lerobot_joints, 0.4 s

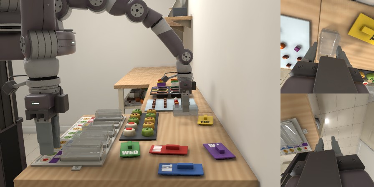R joints 48 35 44 111 0 -9 -48, 225 -368 109, 0 0 -100, 0 -100 0, 28. L joints 10 84 11 47 0 38 -9, 564 277 34, 0 0 -100, 1 -100 0, 64. Torso joints 915. Base. Camera 487 -948 330, -9 98 -18, 100 9 -4
{"right_j1.pos": 47.6, "right_j2.pos": 34.9, "right_j3.pos": 43.9, "right_j4.pos": 110.8, "right_j5.pos": 0.1, "right_j6.pos": -9.4, "right_j7.pos": -47.8, "right_grip.pos": 30, "left_j1.pos": 10.0, "left_j2.pos": 83.7, "left_j3.pos": 10.8, "left_j4.pos": 47.0, "left_j5.pos": -0.2, "left_j6.pos": 38.3, "left_j7.pos": -9.1, "left_grip.pos": 68, "t1.pos": 915.1, "forward.pos": 0.0, "left.pos": 0.0, "turn_left.pos": 0.0}

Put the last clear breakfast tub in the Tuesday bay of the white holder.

{"right_j1.pos": 47.6, "right_j2.pos": 34.9, "right_j3.pos": 43.9, "right_j4.pos": 110.8, "right_j5.pos": 0.1, "right_j6.pos": -9.4, "right_j7.pos": -47.8, "right_grip.pos": 30, "left_j1.pos": 9.9, "left_j2.pos": 82.9, "left_j3.pos": 11.0, "left_j4.pos": 47.6, "left_j5.pos": -0.3, "left_j6.pos": 38.3, "left_j7.pos": -9.0, "left_grip.pos": 56, "t1.pos": 915.2, "forward.pos": 0.1, "left.pos": 0.0, "turn_left.pos": 0.0}
